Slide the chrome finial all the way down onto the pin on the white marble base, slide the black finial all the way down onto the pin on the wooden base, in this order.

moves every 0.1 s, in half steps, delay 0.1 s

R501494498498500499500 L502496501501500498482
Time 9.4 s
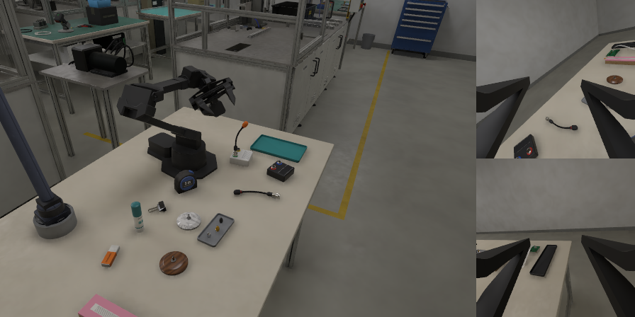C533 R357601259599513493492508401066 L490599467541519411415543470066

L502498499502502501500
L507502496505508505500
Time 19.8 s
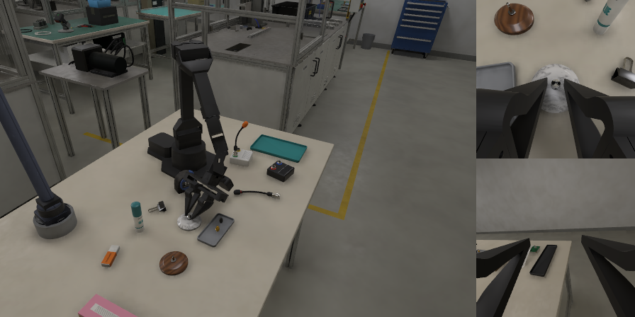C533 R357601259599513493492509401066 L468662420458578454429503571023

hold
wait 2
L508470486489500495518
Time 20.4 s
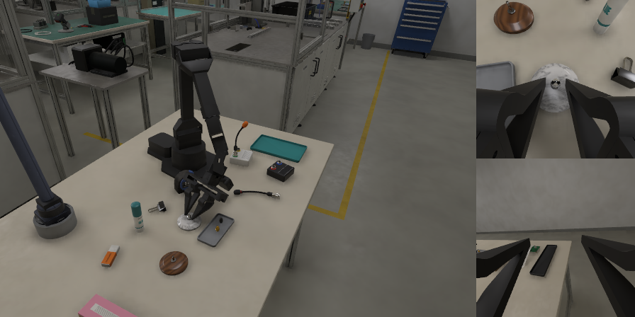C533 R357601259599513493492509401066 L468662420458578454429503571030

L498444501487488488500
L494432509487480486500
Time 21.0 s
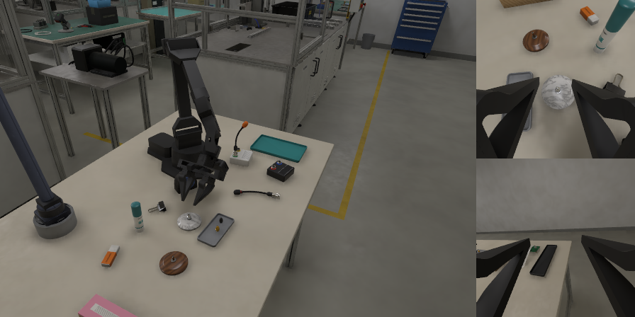C533 R357601259599513493492509401066 L468647420474576440420518558042

L571500529502436507500
L578538510517438515500
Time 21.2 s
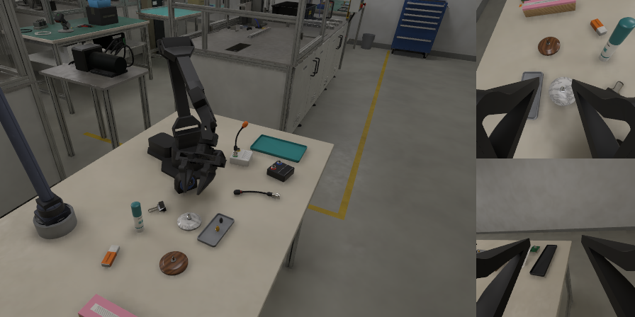C533 R357601259599513493492509401066 L471641422484572433413523545042

L574556486522446520500
L560556474520456518500
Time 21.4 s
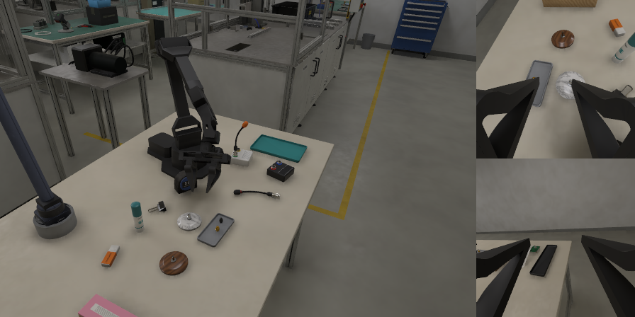C533 R357601259599513493492509401066 L478645425495576435404515525042

L554546468515466512500
L544536472509478506500
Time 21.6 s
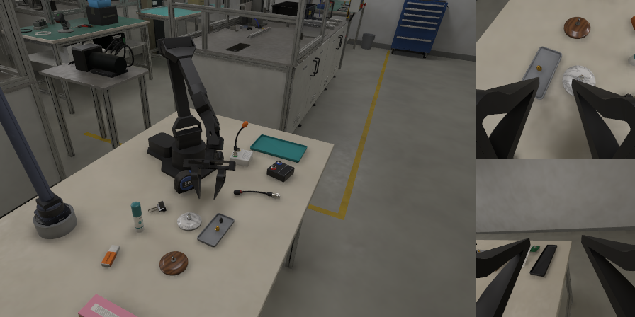C533 R357601259599513493492509401066 L482651423498580440401508514042

L538530475
L528518480
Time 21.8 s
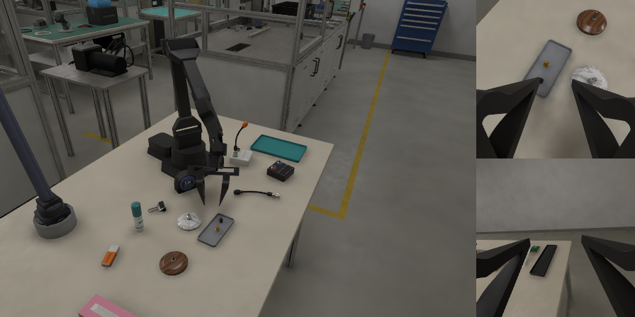C533 R357601259599513493492509401066 L485655422499582442401505509042

L522506485
hold
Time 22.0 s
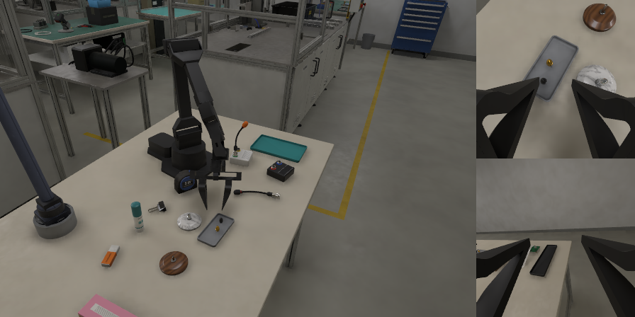C533 R357601259599513493492509401066 L487657421499582443401505509042

hold
hold
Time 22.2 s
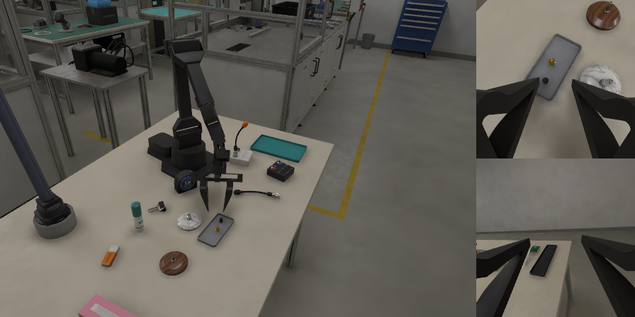C533 R357601259599513493492509401066 L487658421499582443400505508042

L519502484497498497494
L523516481497498497488
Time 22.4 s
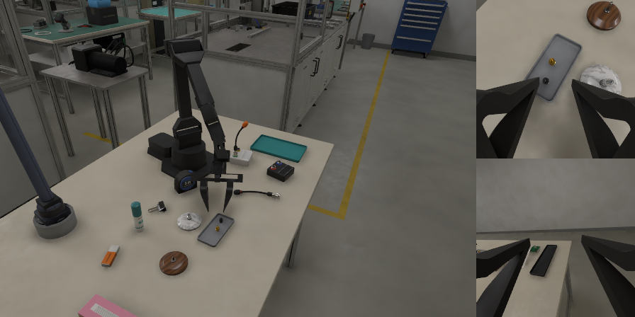C533 R357601259599513493492509401066 L487658421499582443400505508041

L528524478
L528526478496496499494
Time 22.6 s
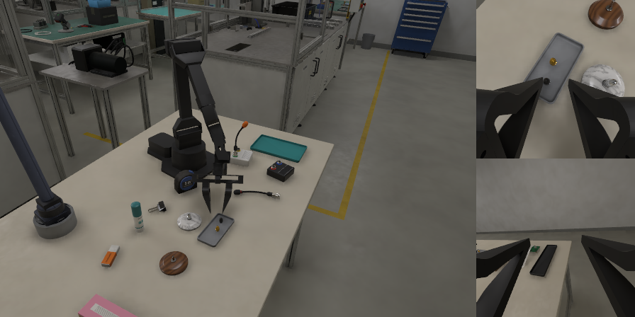C533 R357601259599513493492509401066 L488660420499582443401505509030

L526518480
L521512483
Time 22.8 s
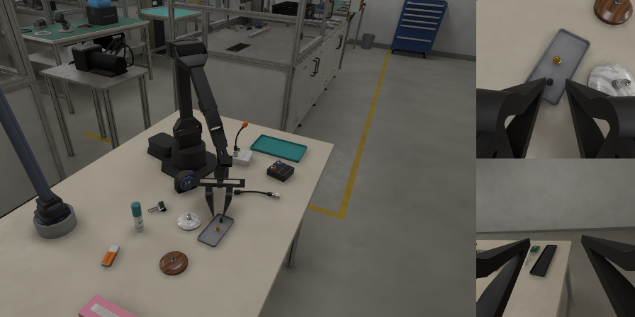C533 R357601259599513493492509401066 L489662420499582443401505509024

L518502486
hold
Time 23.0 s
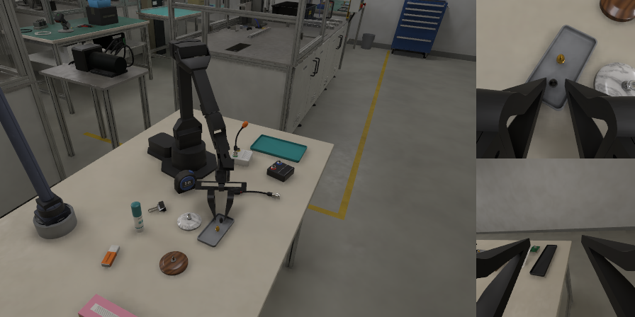C533 R357601259599513493492509401066 L490664419499582443400505508024

hold
hold
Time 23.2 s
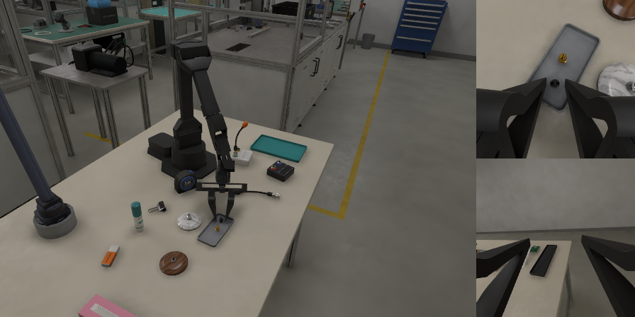C533 R357601259599513493492509401066 L491665419499582443400505508024

hold
L509490490497500497476
hold
